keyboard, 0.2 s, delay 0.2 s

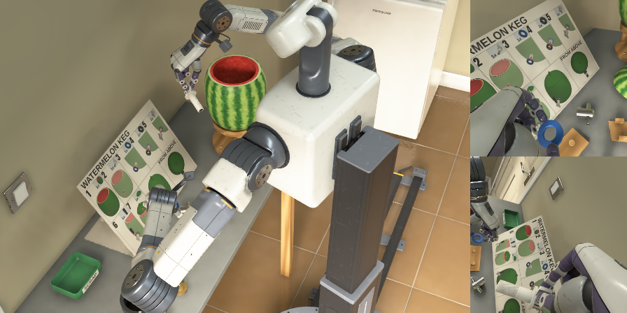R -188 1141 1445, -2 100 4, -90 0 -44, 0, tips 16 38 124, 17 53 125, 6 45 63, -10 43 55, -22 42 50. L -250 1419 1223, 27 94 21, 63 0 -78, 20, tips 17 -22 107, 17 -70 108, 6 -44 67, -10 -42 60, -22 -40 54. Base. Camera 1593, -3 70 71, 100 5 0

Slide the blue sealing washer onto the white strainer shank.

R> d1 L> x3
